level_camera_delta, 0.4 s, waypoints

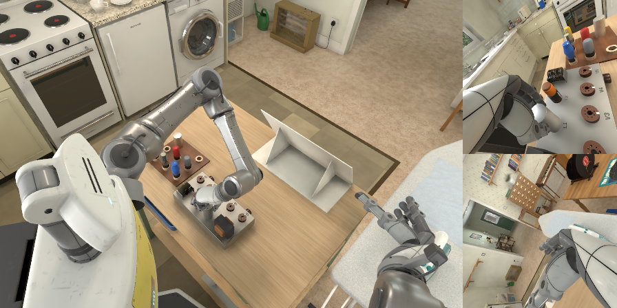R 305 512 317, -16 10 98, 89 44 10, 104, tips 9 -10 133, 25 112 135, 7 113 135, -11 113 131. L -75 1006 591, 0 100 1, 98 0 -19, 29, tips 15 -29 133, 27 -74 135, 6 -74 134, -11 -47 60. Camera 1116, 1 76 64, 100 -1 0

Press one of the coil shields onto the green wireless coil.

R499500499500501500500 L501502501500501499501t500501500i500499500m500499500r500500500
